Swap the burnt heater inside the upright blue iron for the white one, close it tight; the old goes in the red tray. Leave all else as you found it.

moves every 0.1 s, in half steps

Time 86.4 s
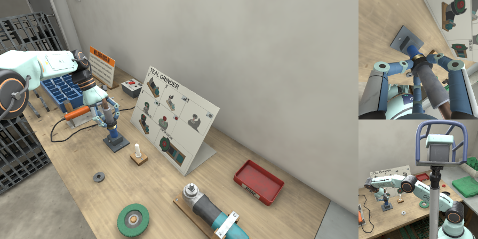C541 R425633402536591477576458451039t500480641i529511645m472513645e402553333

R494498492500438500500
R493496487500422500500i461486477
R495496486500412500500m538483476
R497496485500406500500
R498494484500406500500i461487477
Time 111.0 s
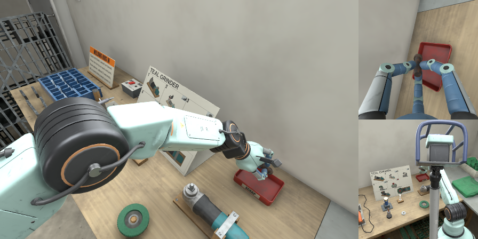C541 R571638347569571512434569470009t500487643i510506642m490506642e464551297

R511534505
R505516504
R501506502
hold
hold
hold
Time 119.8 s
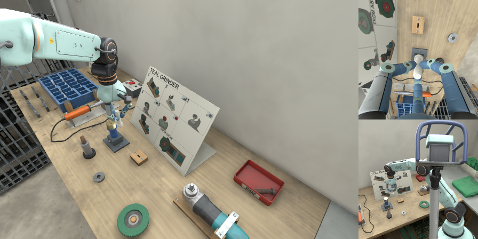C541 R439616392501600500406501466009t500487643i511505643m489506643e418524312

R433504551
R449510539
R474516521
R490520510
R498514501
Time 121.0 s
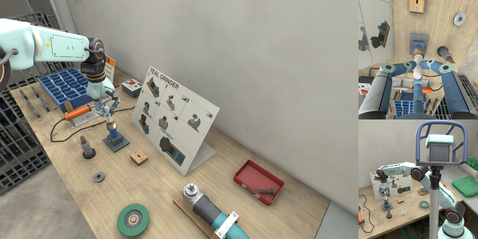C541 R428621401500600500406501466009t500487643i511505643m489506643e414531319

R500508500
R500508500
R500508500
R500508500
R500508500i469485475m532483473
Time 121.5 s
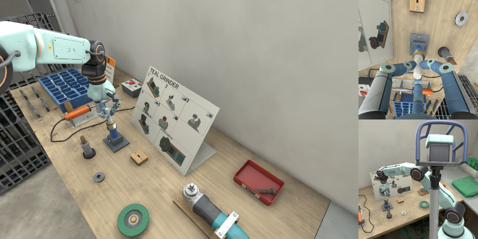C541 R428623401500600500406501466009t500487643i511505643m489506643e414531319

R500508500
R500506500
hold
R500506500
hold
hold
R500500500
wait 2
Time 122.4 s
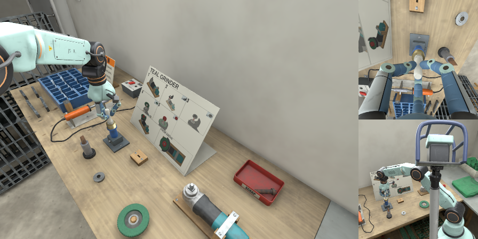C541 R428623401500600500406501466009t500488643i511506643m489506643e414532319

hold
Rt500515492i480490487m521489486
Rt500503499i496498498m504498498
Rt500498500i501501500m499501500
Rt500497500i503502500m497502500
Rt500494500i505503500m495503500
Rt500491502i508505502m492504502
Ri508505502m493504502
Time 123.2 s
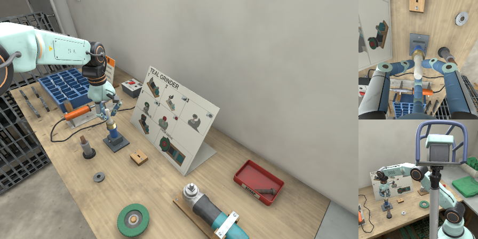C541 R428623401500600500406501466022t500481644i516509644m483510644e414532320

Rt500495502i505503502m495503502
R500496500t500497501
R500488500t500498501i501501501
R500474500
R499450498
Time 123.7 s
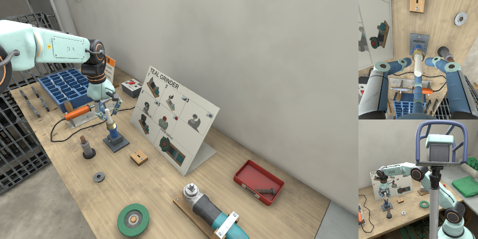C541 R428621401500600500406501466034t500475646i522513646m479512646e414531319

R495438496i501500500
R483442487
R465462476
R445482461
R431500449
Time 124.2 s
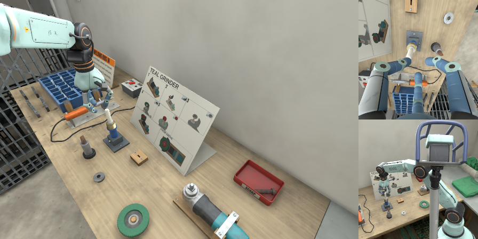C541 R421609396501600501406501466035t500474646i522513646m479512646e410522312

R423512444
R427530446
R445552458498500501500
R464570474
R482578488
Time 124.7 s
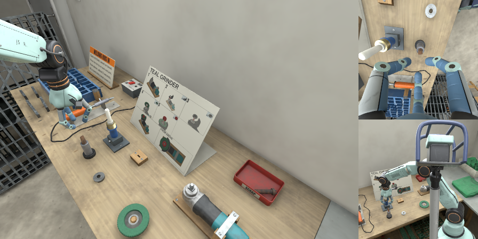C541 R404619383501600500406501466035t500474646i522513646m479512646e405516306

R495572496
R500550500
R500530500
R500512500
hold
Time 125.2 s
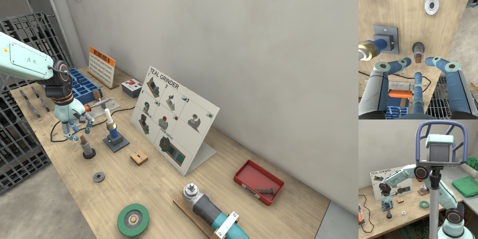C541 R404631383500600500406500466035t500474646i522513646m479512646e405520311

hold
R502508499t500502499i497499499m502499499
R502520499t500511496i487493494m513493494
R500534500t500504499i494497498m505497498
R500542500t500511496i486492494m514492494
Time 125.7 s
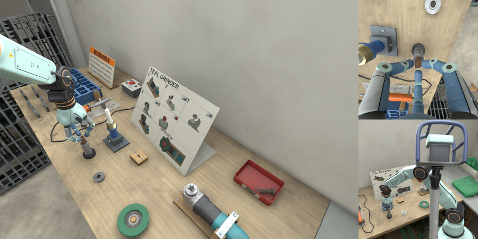C541 R404637383500600500406500466019t500481644i514508643m486508643e405521313

R500538500t500499503i502501504m497501504
R500526500t500503499i496498499m503498499
R500514500t500512494i485492491m514492491
Rt500519489i477487483m523487483
Rt500514493i482490488m518490488
Rt500515491i480488485m521488485
Rt500521486i473485477m527484477
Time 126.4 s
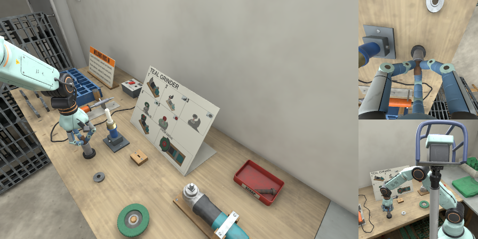C541 R404641383500600500406500466010t500486643i511506643m489506642e405524315

Rt500522485i472484476m528484476
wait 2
R500490500
R500476500
R500458500
R500442500
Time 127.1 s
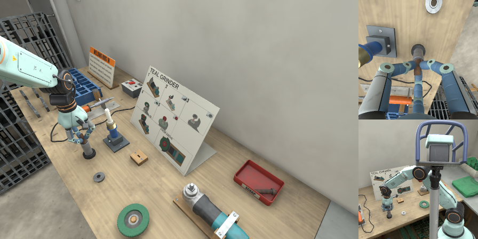C541 R404637383500600500406500466010t500486643i510506642m489506642e405522313

R500422500
R500406500
R500402500
R500404500
R500402500
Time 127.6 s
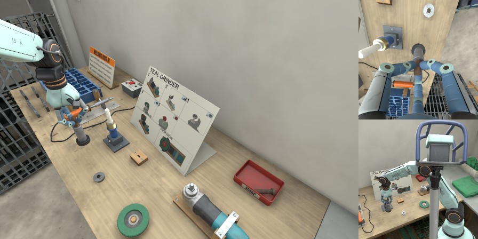C541 R404613383500600501406501466010t500486643i510506642m489506642e404513304

R500404500
R508406504
R518408514
R537422528
R552446539
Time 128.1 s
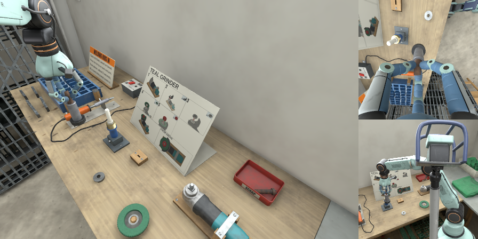C541 R408589386500600500406500466010t500486643i510506642m489506642e405511300

R567468548
R570488553
R566498551
R558504542
R540516528
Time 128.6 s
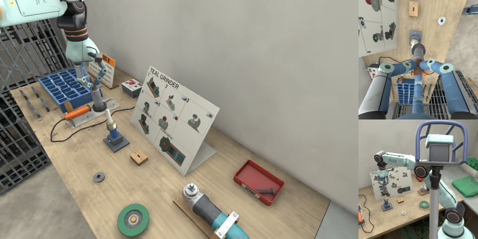C541 R425586399500600500406500466010t500486643i510506642m489506642e411523313

R518526514
R506526505
R501520502
R500510500
hold
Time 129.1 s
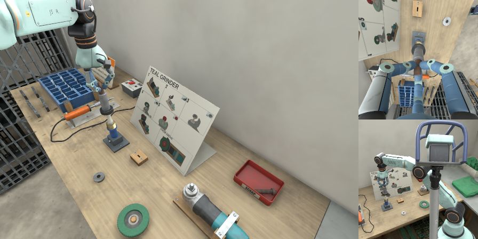C541 R428592401500600500406500466010t500486643i510506642m489506642e412526315

hold
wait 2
R499498498
R497502500
R496504501
R498506501
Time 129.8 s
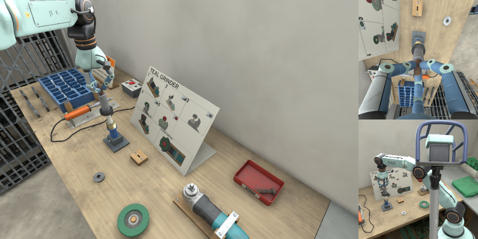C541 R427593401500600500406500466010t500486643i510506642m489506642e412526315

R500508500
R500508500
R500508500
R500510500
R500510500
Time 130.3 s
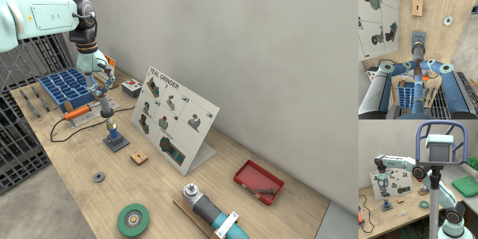C541 R427596401500600500406500466010t500486643i510506642m489506642e412526315

R499508498
R499508498
R500508500
R502508499t500521487i472485476
R500508497
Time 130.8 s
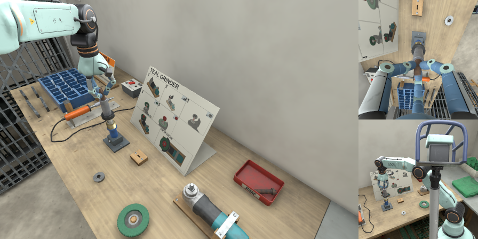C541 R427599401500600500406500466010t500486643i510506642m489506642e412526316

R500508497
R499508498
R500508500
R500508500
R500510497
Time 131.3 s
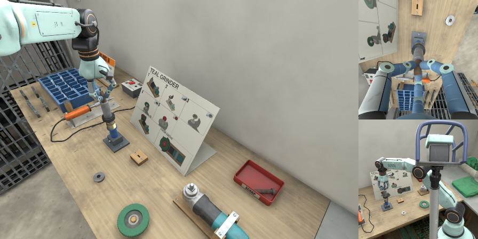C541 R427602401500600500406500466010t500486643i510506642m489506642e412526316

R500510497
R499508498
R500508500
R500508500
R500508497
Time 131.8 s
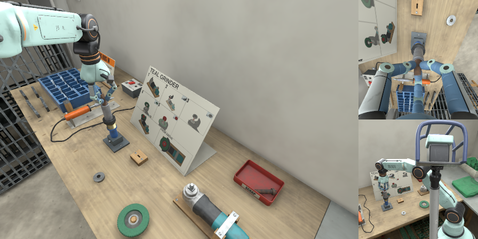C541 R427604401500600500406500466010t500486643i510506642m489506642e413527316

R500508497
R499508498
R500510500
R500508500
R500508500
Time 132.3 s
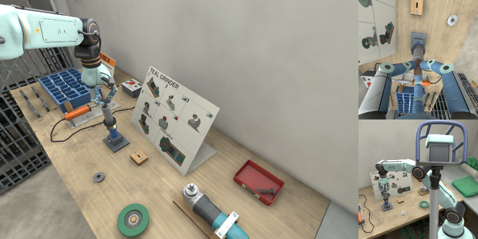C541 R428607400500600500406500466010t500486643i510506642m489506642e413527316

R499508498
R499510498
R500510500
R500510500
hold
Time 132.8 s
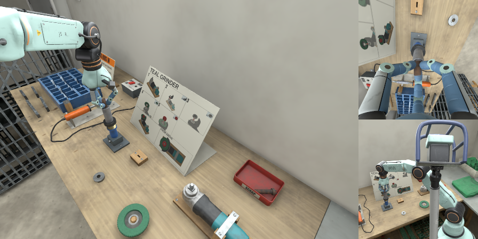C541 R427609400500600501406501466010t500486643i510506642m489506642e413527316

R500500500
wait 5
Rt500520487i473486477m527484477
Rt500510495i485492491m514492491
Rt500499500i500500501m500500501
Rt500498500i502501500m498501500
Rt500496500i503502500m497502500
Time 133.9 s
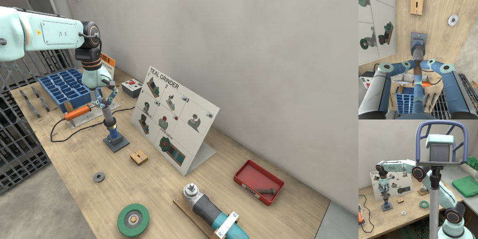C541 R427609400500600500406500466013t500484643i512507644m488507643e413527316

Rt500491501i509506501m492505501
Rt500488503i512507503m488507503
Rm490506503
Rt500496502
R502504499498500504500t500487501i513507501m488507501
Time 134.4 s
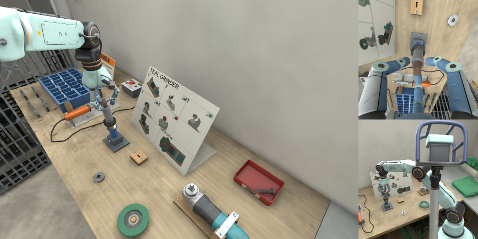C541 R427609400500600500406500466039t500472646i523514646m476514646e413527316

R504510502495502511500m489506501
R510518503492504520500
R512528503491504529500
R513534505490504534500m498501500
R513534505490506537500
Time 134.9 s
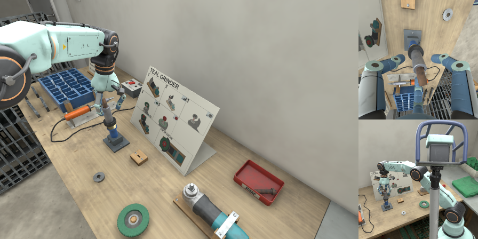C541 R429615401480598493407479469064t500460647i535520646m466520646e419538322

R512534503489506533500
R510534500491504529500
R506544501494502519500
R504558502t500502500i499500500m501500500
R504558502t500503499i496498499m504498499
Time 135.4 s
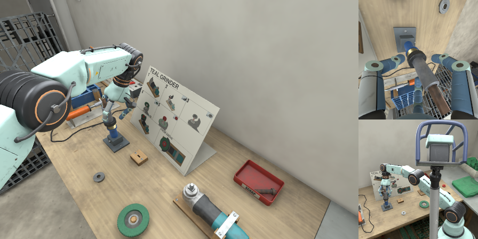C541 R431626401460591488413458474064t500460647i535520646m465520646e427555328

R503544500500502500500t500508498i490495498m510495498
R500526500t500501500i499500500m501500500
Rt500498501i502501501m498501501
Ri504502501
Rt500500501i500500501m500500501
